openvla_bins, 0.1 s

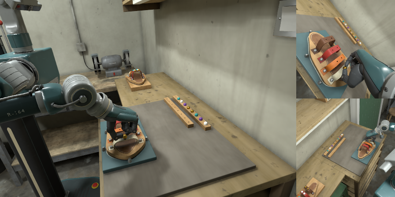R -72 124 573, 10 91 41, 80 -31 52, 3, tips 18 33 107, 19 57 109, 6 45 62, -10 43 56, -22 42 51. Base. Camera 415, -8 -91 -41

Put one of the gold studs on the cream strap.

128 128 128 128 128 128 1 128 126 129 128 130 129 128 128 128 128 128 128 128 128 128 128 128 128
